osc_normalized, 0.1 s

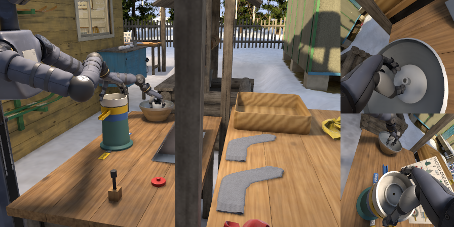R 430 149 252, -2 2 -100, 68 73 0, 96, tips 16 -24 117, 21 116 118, 5 117 120, -12 114 118, -28 108 100. L 641 556 67, 0 1 -100, -98 -20 0, 39, tips 15 -20 124, 23 -74 125, 7 -74 126, -10 -40 66, -21 -39 60. Base. Camera 669 -1314 614, 3 96 -29, 100 -3 -1

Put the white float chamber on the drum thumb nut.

[0.001, 0.001, -0.010, 0.000, 0.000, 0.000, -1.00, 0.000, 0.000, 0.000, 0.000, 0.000, 0.000, 0.000, 0.000, 0.000, 0.000, 0.000, 0.000, 0.000, 0.000, 0.000, 0.000, 0.000, 0.000, 0.000, 0.000, 0.000, 0.20, 0.000, 0.000, 0.000, 0.000, 0.000, 0.000, 0.000, 0.000, 0.000, 0.000, 0.000, 0.000, 0.000, 0.000, 0.000, 0.000, 0.000, 0.000]
